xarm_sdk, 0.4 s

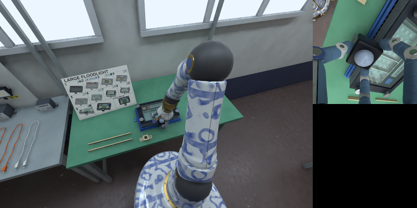R 427 -30 907, 14 14 -98, 99 -1 14, 49, tips 0 -30 145, 30 17 146, -28 16 146. Base. Camera 14 128 1604, 61 -19 -77, -29 -96 0
arm.set_servo_cartesian([427.5, -30.2, 906.7, 171.8, -7.9, 90.7])
arm.set_gripper_position(293)
arm.move_thumb(0.0, -30.0, 144.9)
arm.move_index(30.4, 17.4, 145.8)
arm.move_middle(-28.4, 15.8, 145.9)
base.move(0.0, 0.0, 0.0)

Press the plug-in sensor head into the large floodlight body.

arm.set_servo_cartesian([430.8, -44.9, 895.5, 171.1, -7.9, 90.7])
arm.set_gripper_position(206)
arm.move_thumb(0.0, 3.8, 127.0)
arm.move_index(-16.6, -6.6, 111.8)
arm.move_middle(18.6, -6.2, 111.9)
base.move(0.2, 0.0, 0.0)
